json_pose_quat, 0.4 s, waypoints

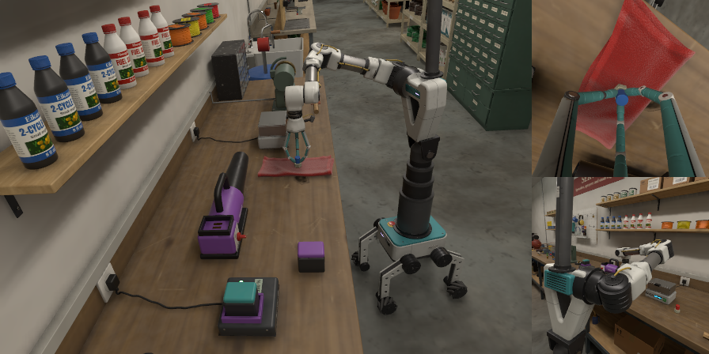R 606 10 47, 0 0 -100, 26 97 0, 16, tips 0 -11 197, 13 9 199, -14 9 199. Base. Camera 926 1407 861, -10 -84 -53, -98 18 -10
{"arm": {"position": [0.606, 0.010, 0.047], "rotation": [0.001, 0.132, 0.991, -0.002], "gripper": 0.016, "thumb": [0.000, -0.011, 0.197], "index": [0.013, 0.009, 0.199], "middle": [-0.014, 0.009, 0.199]}, "base": [0.000, 0.000, 0.000]}

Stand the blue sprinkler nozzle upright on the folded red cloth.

{"arm": {"position": [0.606, 0.010, 0.046], "rotation": [0.003, 0.132, 0.991, -0.002], "gripper": 0.032, "thumb": [0.000, 0.005, 0.191], "index": [-0.014, -0.007, 0.187], "middle": [0.013, -0.005, 0.187]}}
